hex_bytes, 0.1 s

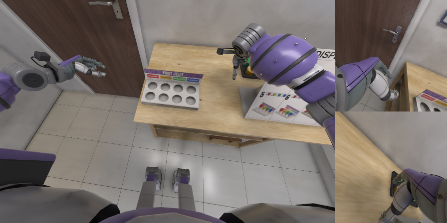R 346 415 434, 29 95 -14, 42 0 91, 71, tips 15 -12 123, 15 105 124, 6 43 74, -10 40 66. L -283 361 371, 76 61 22, 34 -8 -94, 22, tips 15 -21 124, 15 -73 125, 7 -43 74, -10 -41 66. Base. Head 3 65. Camera 504, 0 90 43, 100 0 0

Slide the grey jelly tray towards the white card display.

7B48ED83C84C7648A7417800800800800800800800800800800800800800800800800800800C3D800800800800800800800800800800800800800800800800800
